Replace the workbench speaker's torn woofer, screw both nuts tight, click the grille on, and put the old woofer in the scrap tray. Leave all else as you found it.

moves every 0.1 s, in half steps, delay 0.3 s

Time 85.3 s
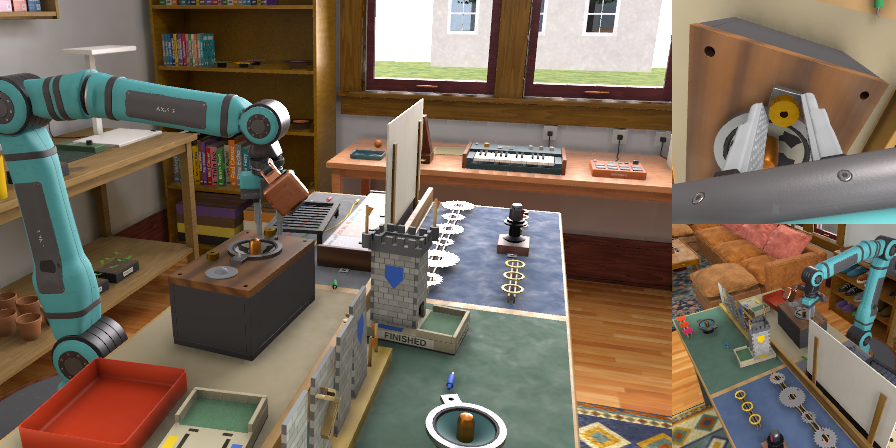C518 R465611567501600500600499503031

R503502500
hold
R503502500502508501481
hold
hold
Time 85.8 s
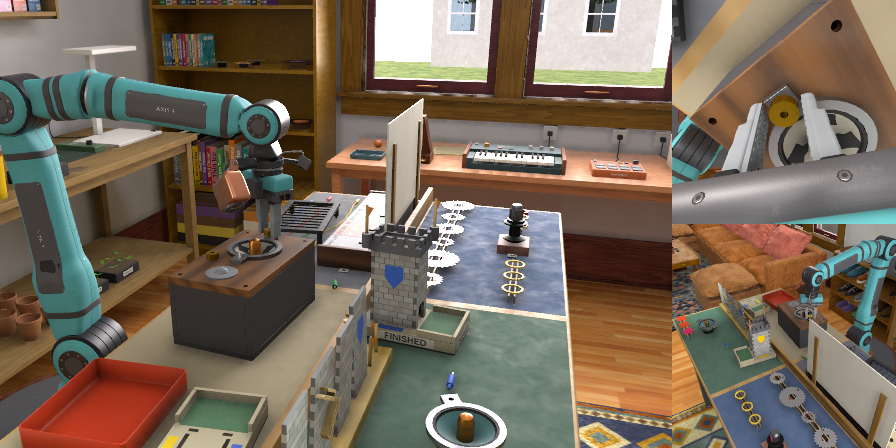C518 R465611567501600500567499425031

hold
R502502501500492500500
R502502501500454500500
R502502501500408500500
R503502500499370502500
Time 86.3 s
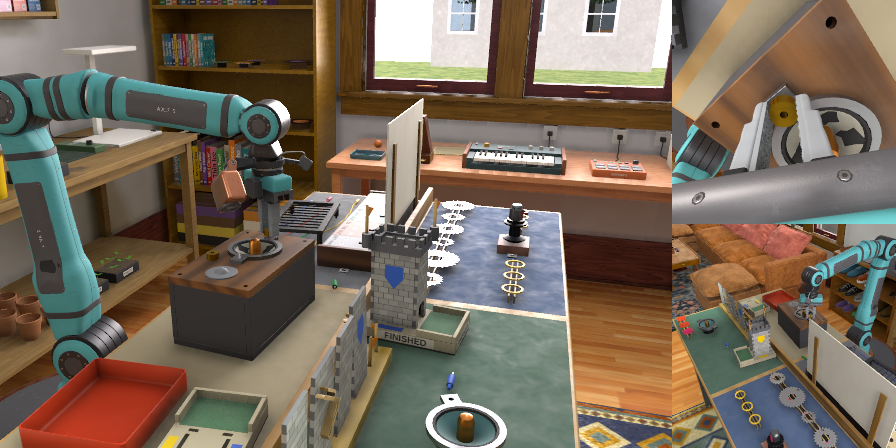C518 R465611567500600500564500423022

R503502500500352500500
R503502500500348500500
R502502501500346500500
R502502501500344500500
R502502501500344500500
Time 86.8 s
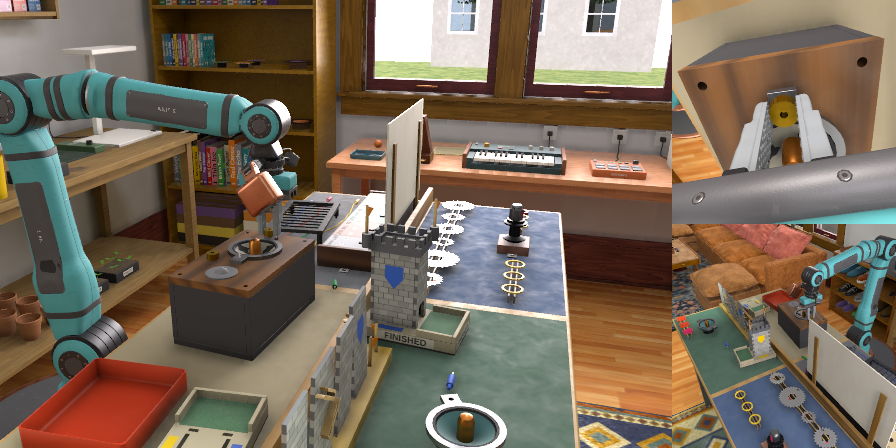C518 R465611567500600500598500480022

R502502501500344500500
R502502501500344500500
R503502500500344500500
R503502500500344500500
R503502500500344500500
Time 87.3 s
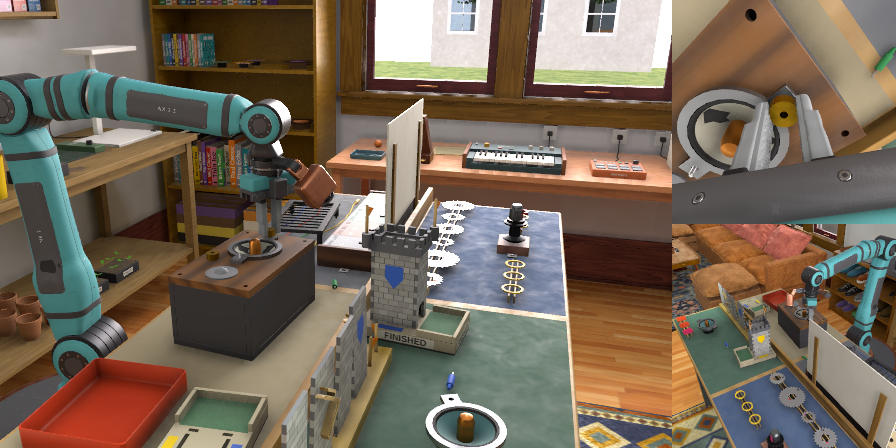C518 R465611567500600500567500574022

R503502500500344500500
R503502500500344500500
R503502500500344500500
R503502500500344500500
R503502500500346500500
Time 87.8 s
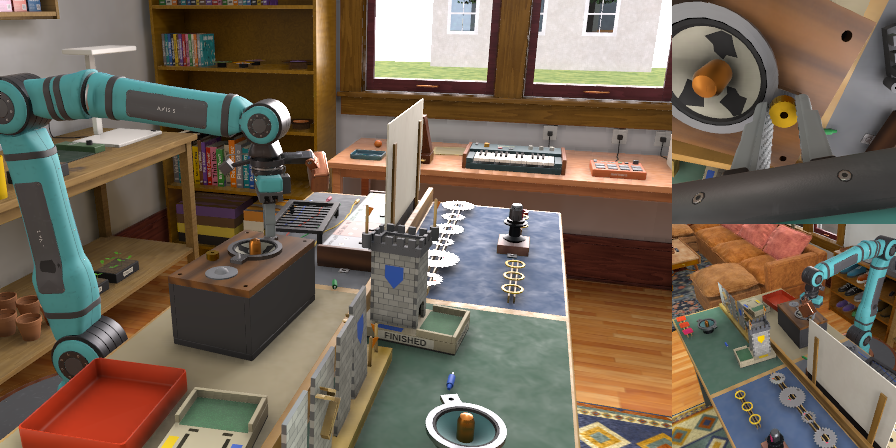C518 R465611567500600500469500595021

R502502501500346500500
R502502501500344500500
R502502501500344500500
R502502501500344500500
R502502501500344500500
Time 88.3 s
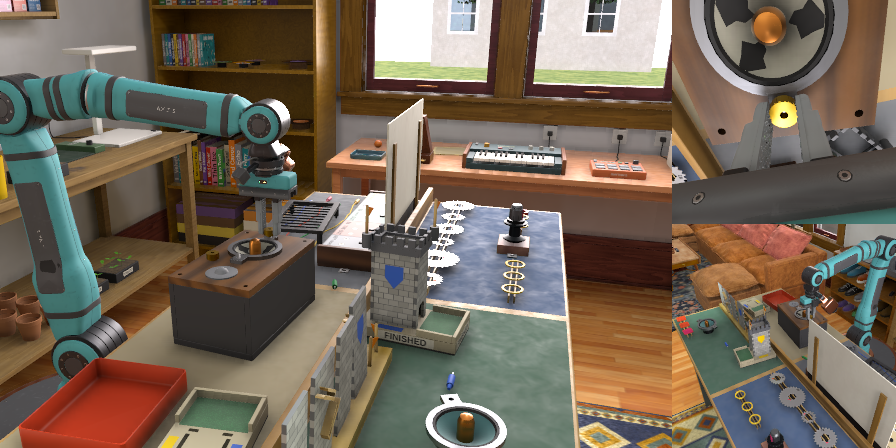C518 R465611567500600500402500521021

R502502501499352502500
R502502501499390502500
hold
hold
R502502501500492500500
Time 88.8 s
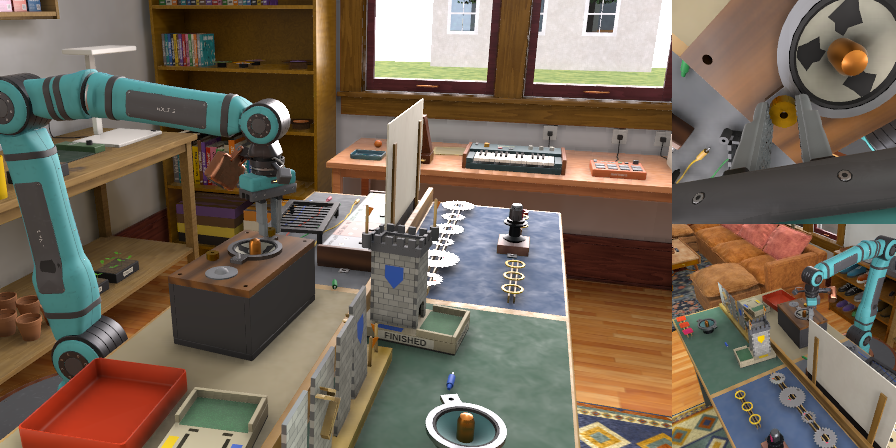C518 R465611567500600500432500427021

hold
hold
hold
R502502501500500500510
hold
hold
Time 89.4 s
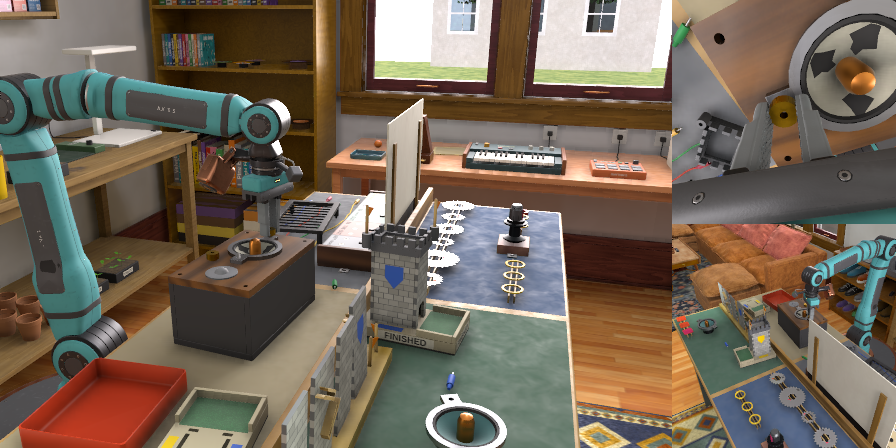C518 R465611567500600500447500415021

R503504500
R503504500500508500500
R503504500500548500500
R503502500500592500500
R503502500500630500500
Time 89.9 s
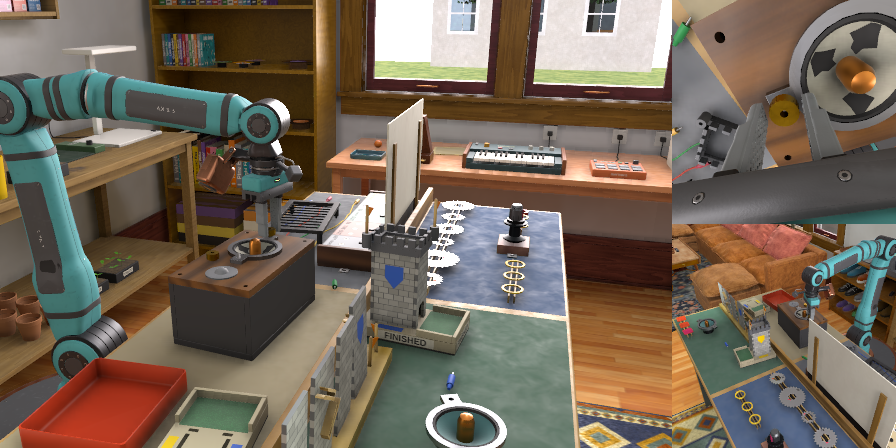C518 R465610567500600500447500415031

R503502500500646500500
R503504500502654501500
R503504500502656501500
R503504500500656500500
R502502501500656500500
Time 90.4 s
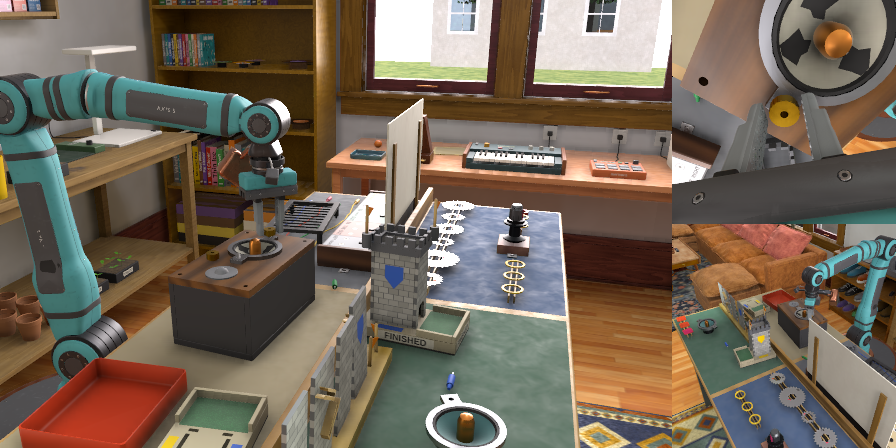C518 R465611567500600500406500466031

R500502500500656500500
R500502500500656500500
R501502498500656500500
R503502500498656499500
R503502500498656499500
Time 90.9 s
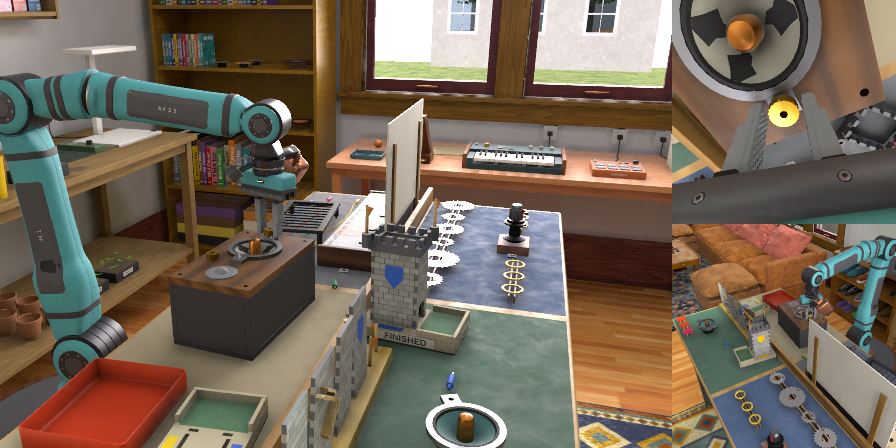C518 R465611567500600500424500565031

R502502501498656499500
R502504501500656500500
R502504501500654500500
R503504500500654500500
R503502500500656500500
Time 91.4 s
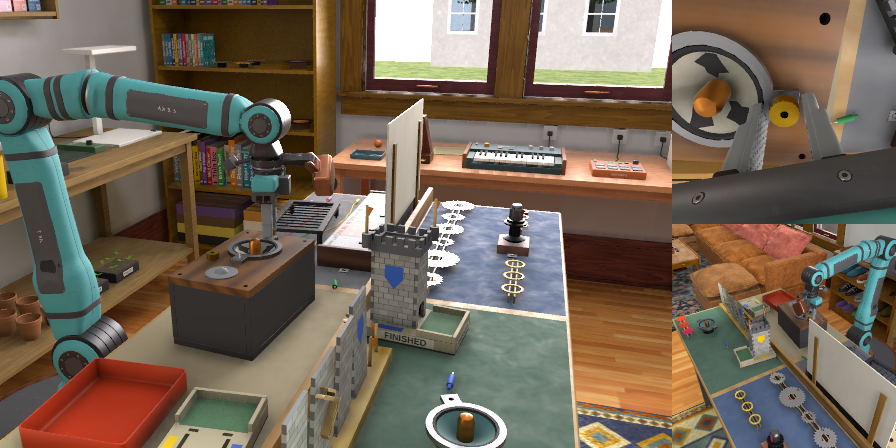C518 R465610567500600500518500598031

R503502500500656500500
R502502501500656500500
R502502501499656502500
R502502501499656502500
R503502500499656502500
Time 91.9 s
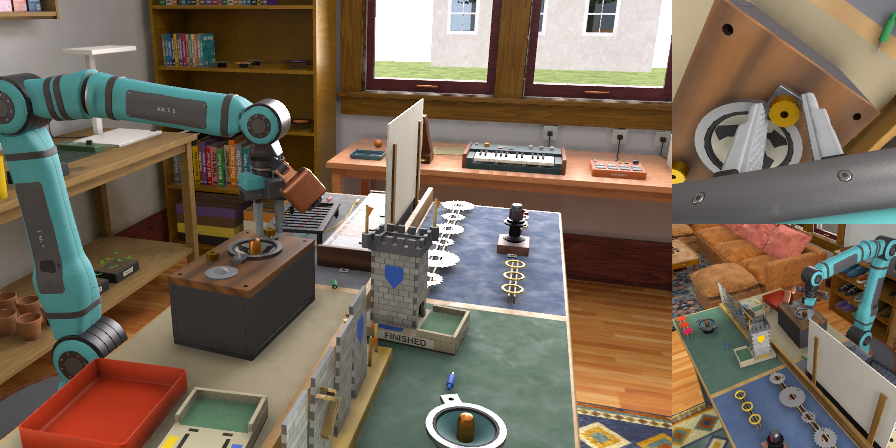C518 R465611567500600501594500533031

R503504500499648502500
R503504500500608500500
R503504500500564500500
hold
R503502500502508501481
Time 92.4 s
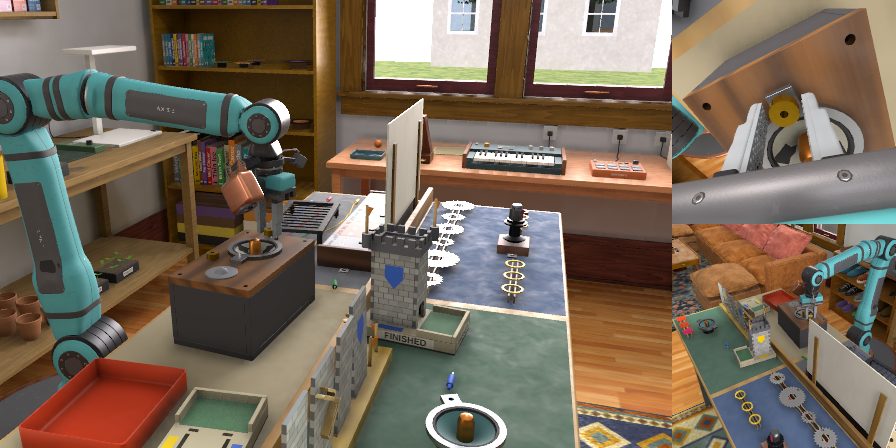C518 R465611567500600500577500436031

hold
hold
hold
hold
hold
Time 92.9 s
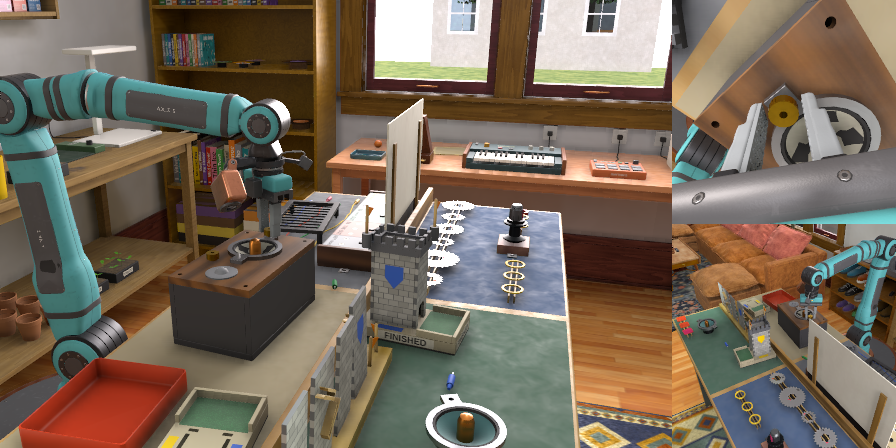C518 R465611567500600500564500423031

R502502501500492500500
R502502501500454500500
R502502501500408500500
R502502501500372500500
R502502501498354499500
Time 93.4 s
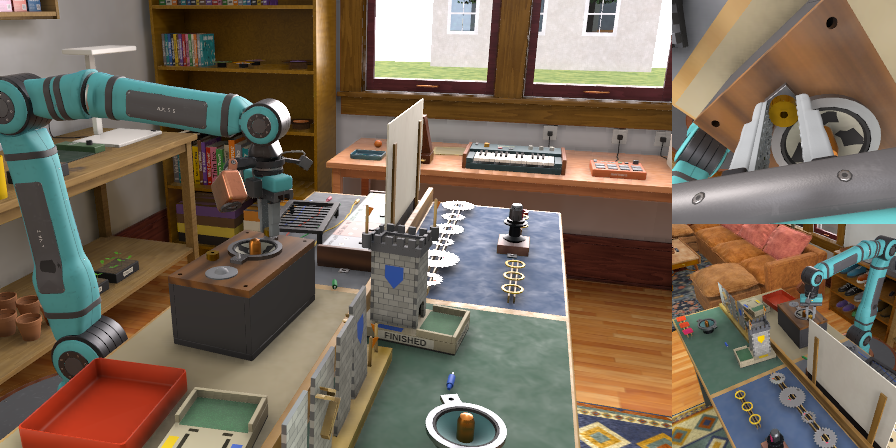C518 R465611567500600501566500424023

R502502501498348499500
R502502501500344500500
R502502501500344500500
R502500501500344500500
R502500501500344500500
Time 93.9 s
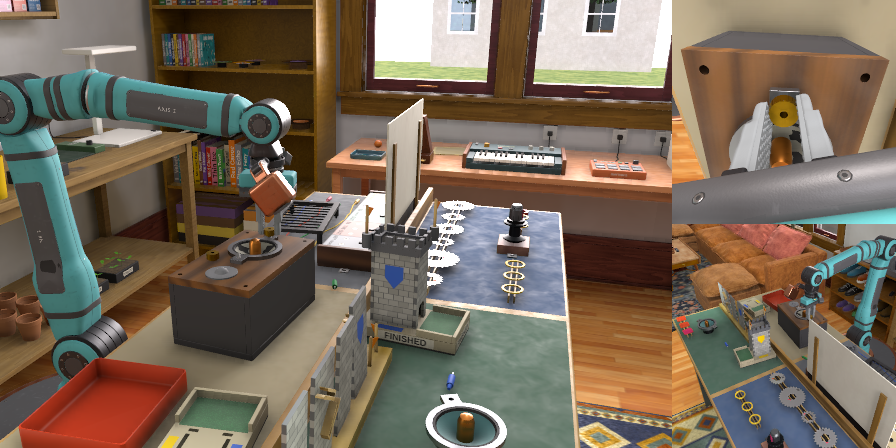C518 R465611567500600500600500500023

R502500501500344500500
R502500501500344500500
R502500501500344500500
R502500501500344500500
R502500501500344500500
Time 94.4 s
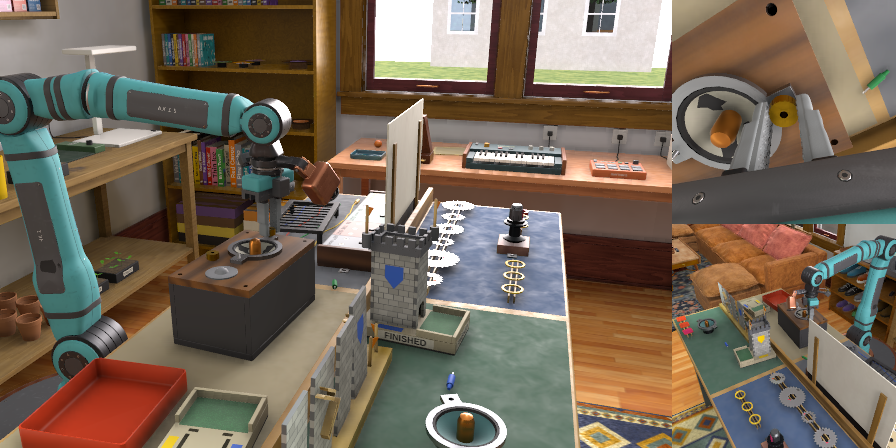C518 R465610567500600500550500587023

R502500501500344500500
R502500501500344500500
R502498501500344500500
R503498500500346500500
R503498500500346500500
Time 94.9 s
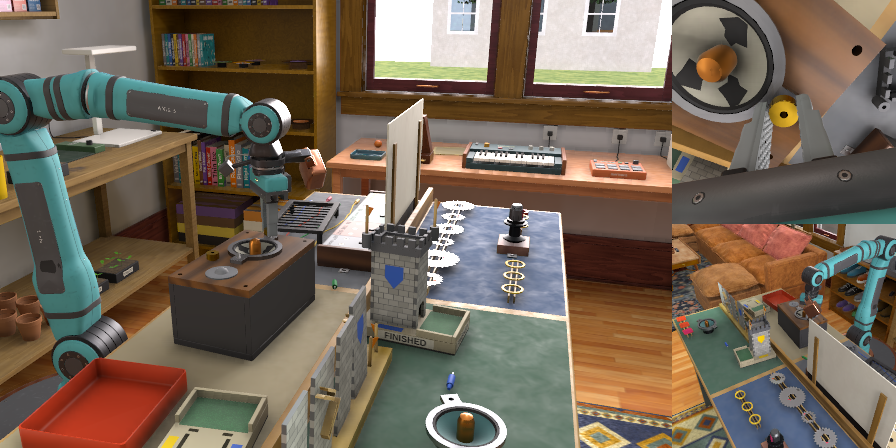C518 R465610567500600499450500586023

R503498500500344500500
R503498500500344500500
R503498500500344500500
R503498500500344500500
R503498500500352500500
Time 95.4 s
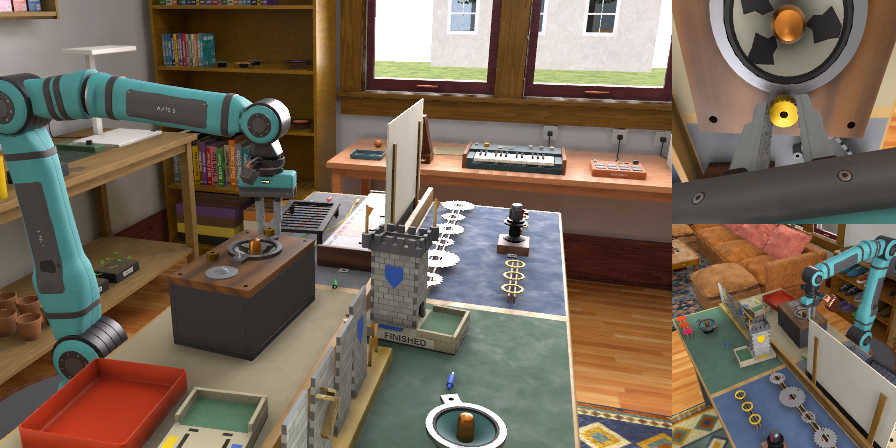C518 R465610567500600500400500500023

R503498500500390500500
hold
hold
hold
R502502501
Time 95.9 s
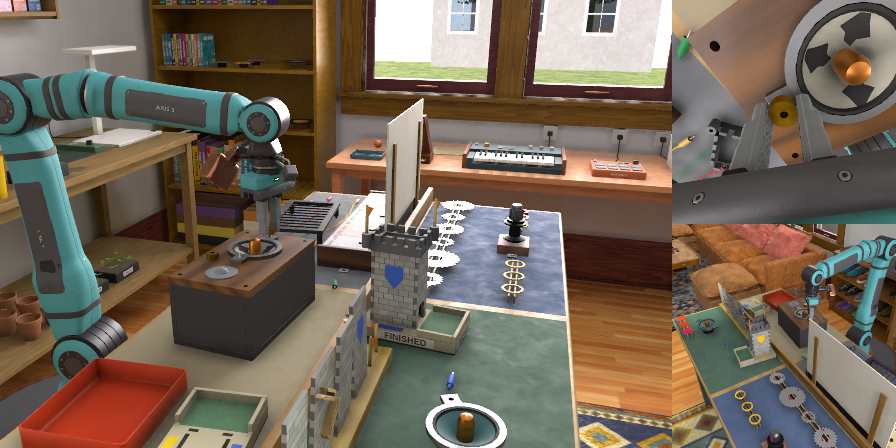C518 R465610567501600500441501419023

hold
R502500501
R500492500
R499482502500508500500
R490482507500532500500
R480486513500560500500
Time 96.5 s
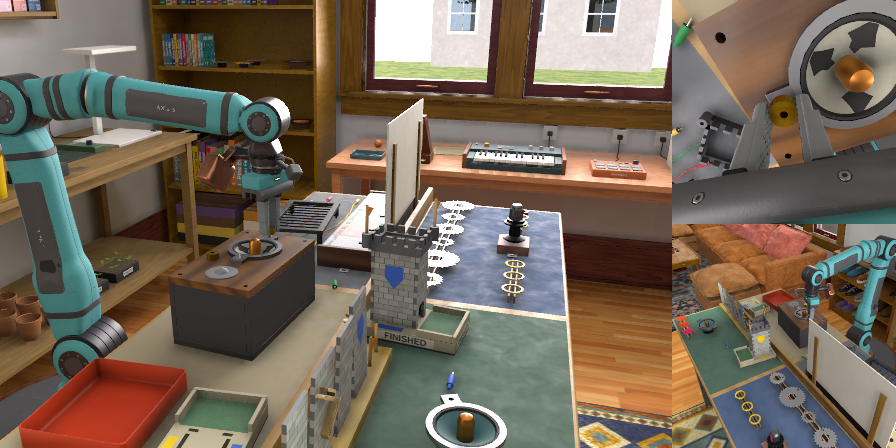C518 R465610567500600500446500416023

R470494517500586500500
R466500519500600500500
R463502520502608501500
R463504520502610501500
R466510519502608501500
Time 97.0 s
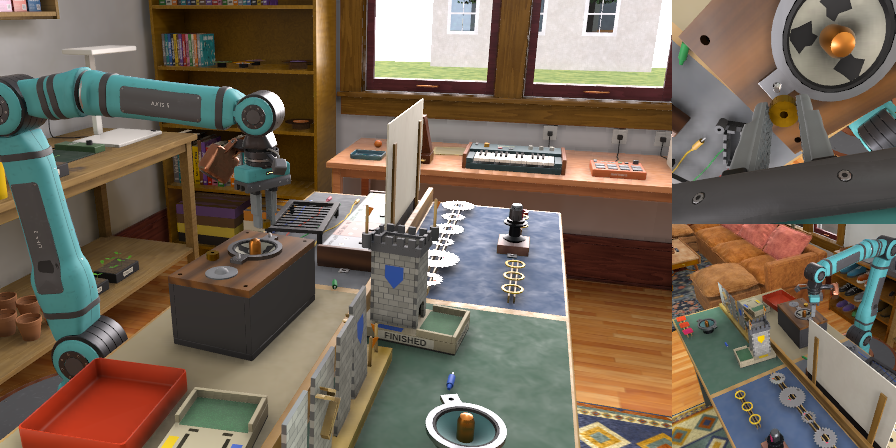C518 R461607569501600500423500436023

R471518516500602500500
R482530511500590500500
R490536507500572500500
R498530503500548500500
hold
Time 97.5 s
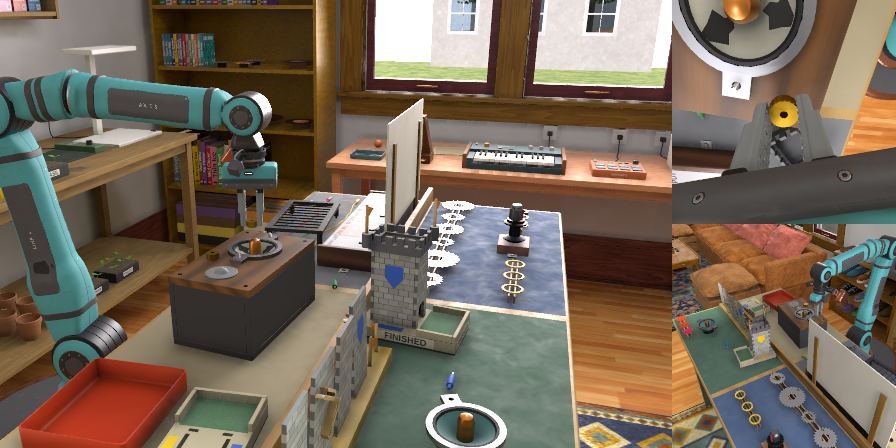C518 R454608573500600500400500503023

hold
hold
hold
hold
R503506500
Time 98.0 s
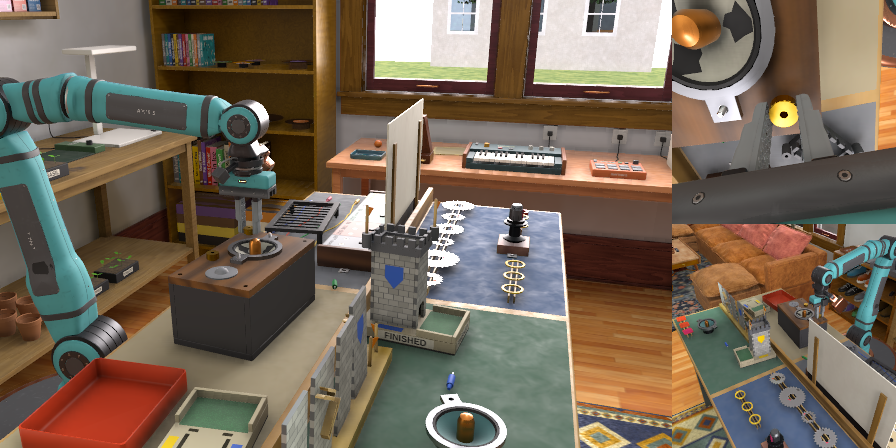C518 R453612573500600500404500529023

R503510500
R501516498
R501518498
R500516500
R503502500
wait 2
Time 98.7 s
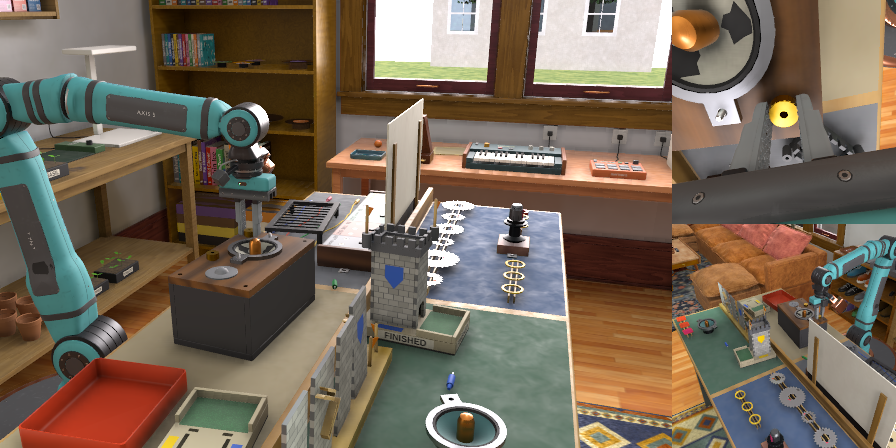C518 R453613573500600500404500529023

hold
hold
hold
R502504501500500500510
hold
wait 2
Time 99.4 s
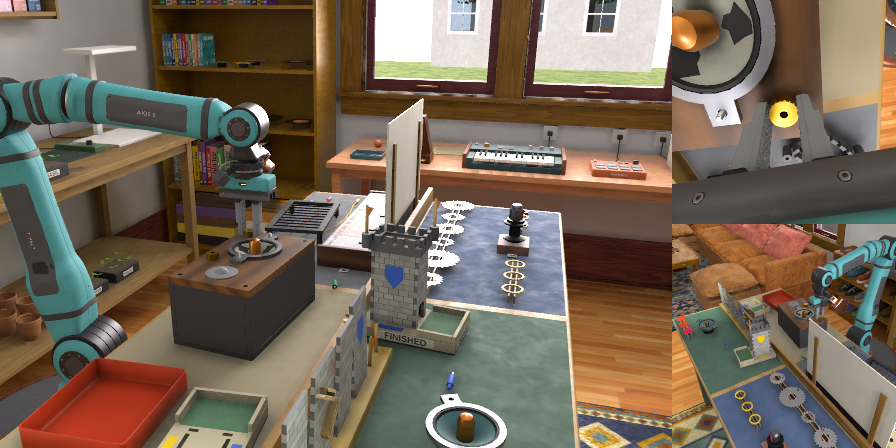C518 R453613573500600500404500529023

R503500500
R501486498
R501468498
R504456495500504500500
R506454489500510500500
R509464474500534500500
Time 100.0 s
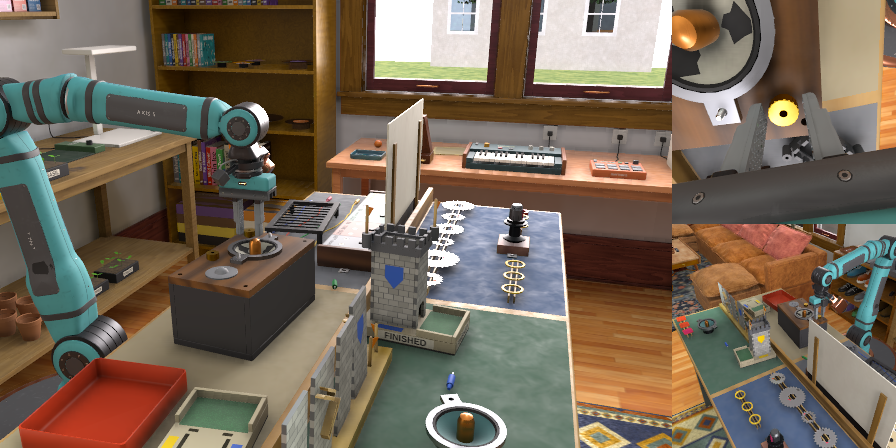C518 R453613573500600500404500529033

R514476458500562500503
R519486442500588500500
R520492430500604500500
R522492424500608500500
R522494424500608500500
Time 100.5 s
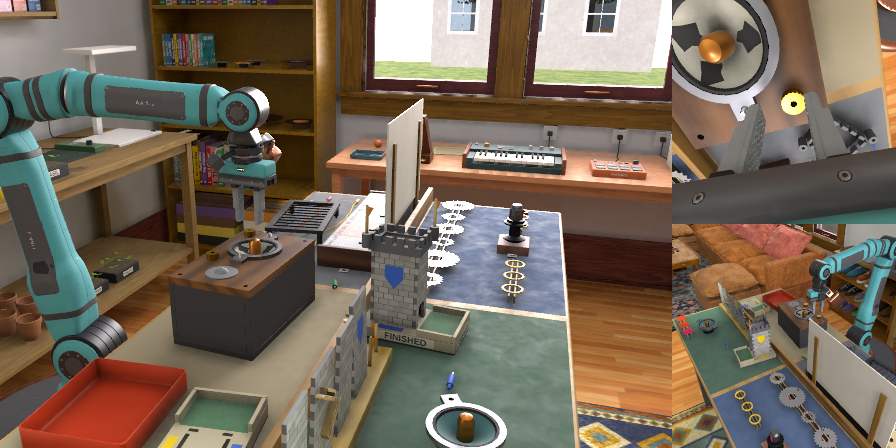C518 R454605569500600500412500547036

R519496434500592500500
R515498449500572500500
R510498467498546499500
hold
R505502494
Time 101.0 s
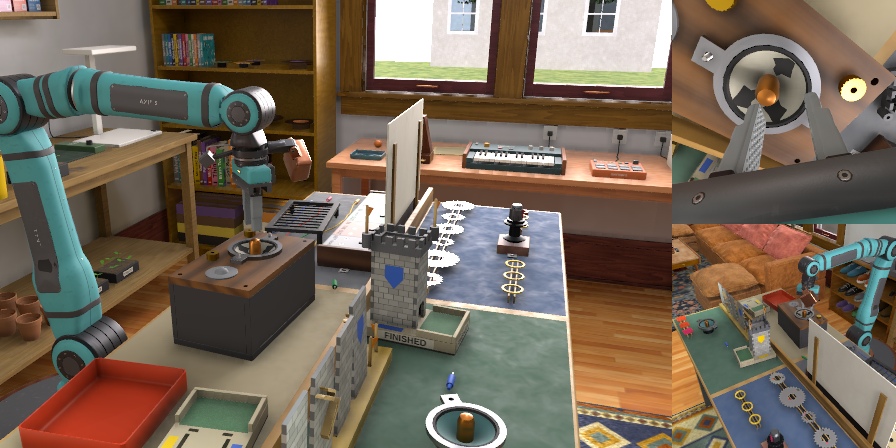C518 R458603555500600501462499593036

hold
hold
hold
R503518500
R503534500
R503548500
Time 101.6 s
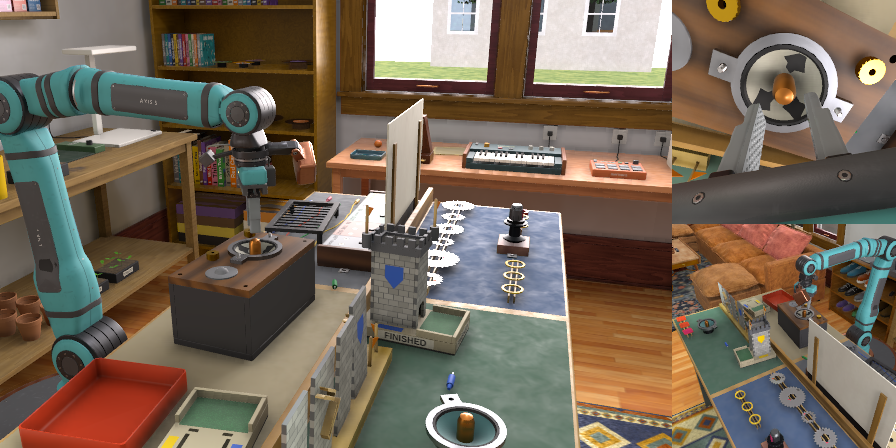C518 R459603552501600500476500597036

R502552501
R502546501
R502540501
R503528500
hold
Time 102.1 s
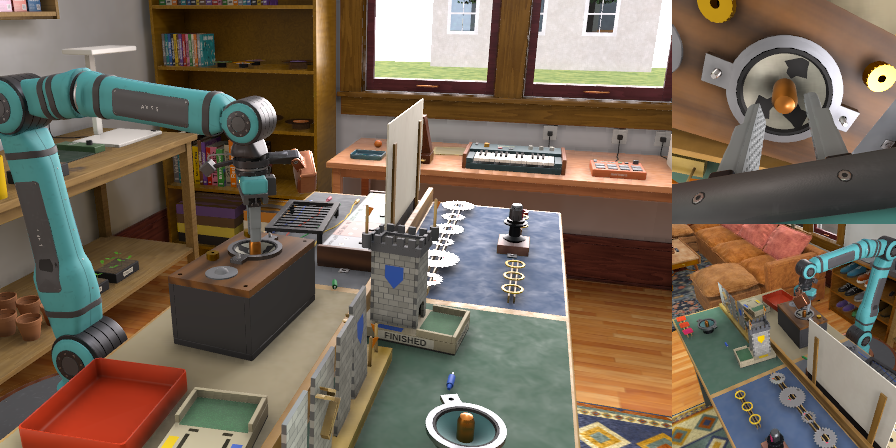C518 R459608552501600500476500597036

hold
R502504501502500501464
hold
hold
hold
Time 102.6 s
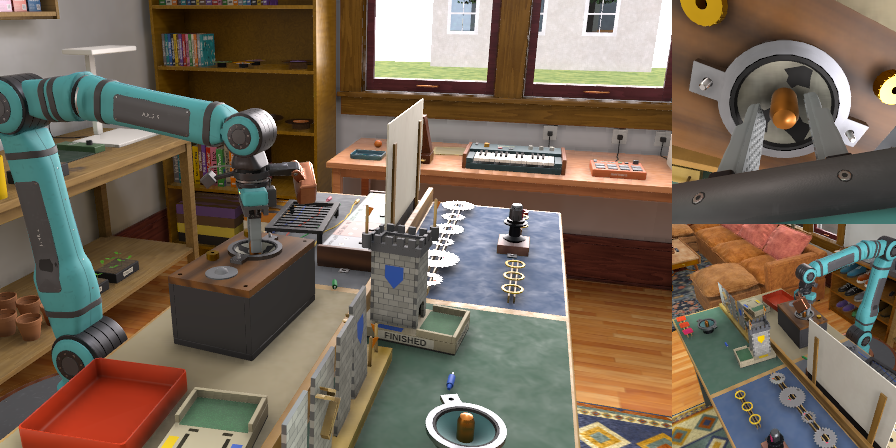C518 R459613552501600500476500597036

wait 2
R503482500
R503458500
R503430500
R502412501
R502398501
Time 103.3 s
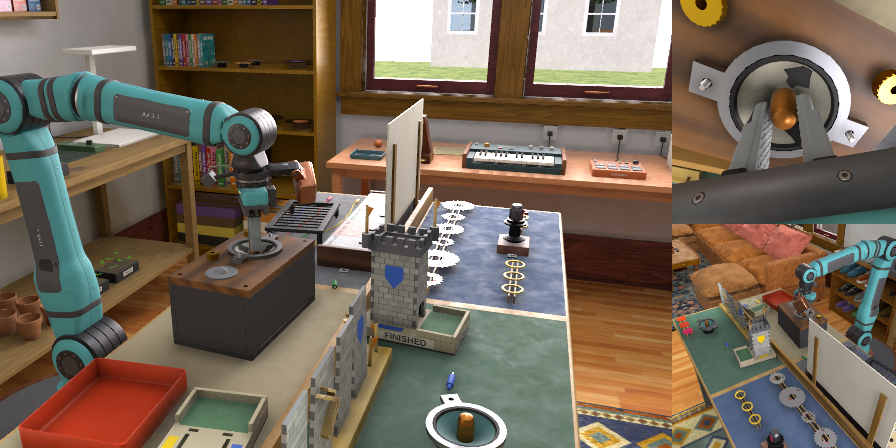C518 R459612552500600500476500597023

R501396498
R496402485
R487418468
R469442434
R453464405
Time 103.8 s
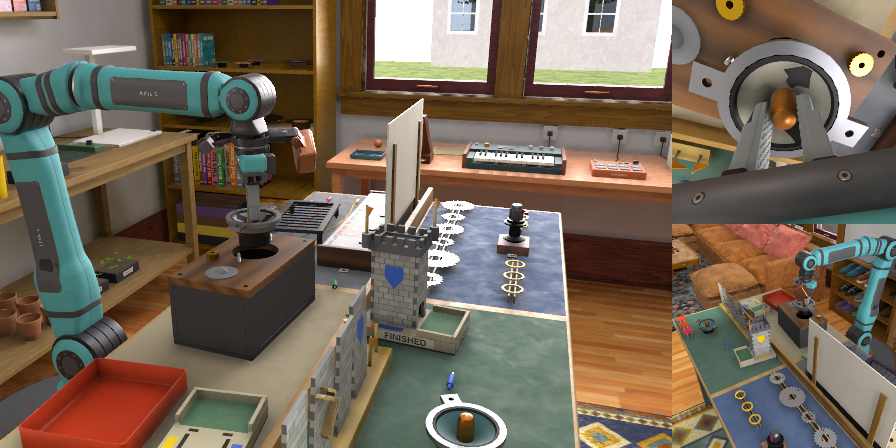C518 R459595552500600501476500597023

R443482383
R439492372
R435500367
R435506367
R432512367
